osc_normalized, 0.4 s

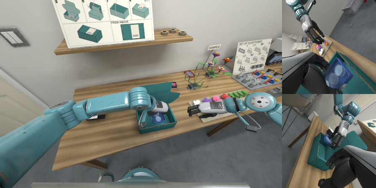R 394 -289 144, 20 9 -98, 21 97 14, 39, tips 15 19 125, 21 74 125, 4 74 125. L 413 -87 131, 25 5 -97, -19 98 0, 60, tips 15 -9 124, 21 -83 126, 4 -84 125. Base. Head 0 48. Camera 146 0 585, 67 0 -74, 0 -100 0

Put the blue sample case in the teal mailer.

[0.000, 0.000, 0.000, 0.000, 0.000, 0.000, 0.18, 0.000, 0.000, 0.000, 0.000, 0.000, 0.000, 0.000, 0.000, 0.000, 0.075, 0.006, -0.109, 0.000, 0.000, 0.000, 0.06, 0.000, 0.000, 0.000, 0.000, 0.000, 0.000, 0.000, 0.000, 0.000, 0.000, 0.000, 0.000, 0.000, 0.000]
